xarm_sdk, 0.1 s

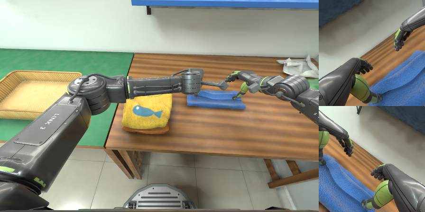R 550 -335 43, 28 19 -94, 94 15 31, 75, tips 15 2 125, 21 92 125, 4 91 125, -13 92 122, -28 94 108. L 569 -182 41, 26 -22 -94, -92 24 -31, 74, tips 15 -2 124, 21 -91 126, 4 -92 125, -12 -92 122, -28 -94 108. Base. Head 0 52. Camera 98 -3 486, 62 0 -78, 0 -100 0
right.set_servo_cartesian([550.0, -335.3, 43.0, 161.5, -7.6, 101.8])
right.set_gripper_position(660)
right.move_thumb(15.2, 2.0, 124.6)
right.move_index(20.9, 91.7, 125.4)
right.move_middle(4.0, 91.4, 125.0)
right.move_ring(-12.6, 91.9, 121.8)
right.move_little(-27.7, 93.9, 107.5)
left.set_servo_cartesian([568.8, -182.5, 41.0, -161.7, -8.0, -107.4])
left.set_gripper_position(660)
left.move_thumb(15.0, -2.0, 124.2)
left.move_index(20.7, -91.2, 125.5)
left.move_middle(3.9, -91.6, 125.4)
left.move_ring(-12.4, -92.3, 121.7)
left.move_little(-27.7, -93.6, 107.6)
base.move(0.0, 0.0, 0.0)
head.move(-0.1, 51.5)

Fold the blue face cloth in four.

right.set_servo_cartesian([551.8, -335.3, 42.9, 161.5, -7.6, 101.8])
right.set_gripper_position(656)
right.move_thumb(15.3, 2.3, 124.4)
right.move_index(20.9, 91.2, 125.1)
right.move_middle(4.0, 91.5, 125.0)
right.move_ring(-12.5, 91.9, 121.7)
right.move_little(-27.5, 93.4, 107.5)
left.set_servo_cartesian([570.3, -182.5, 40.8, -161.7, -8.0, -107.3])
left.set_gripper_position(658)
left.move_thumb(15.0, -2.1, 124.3)
left.move_index(20.6, -91.4, 125.5)
left.move_middle(4.0, -91.4, 125.2)
left.move_ring(-12.4, -91.8, 121.5)
left.move_little(-28.0, -92.9, 107.9)
head.move(0.1, 51.5)
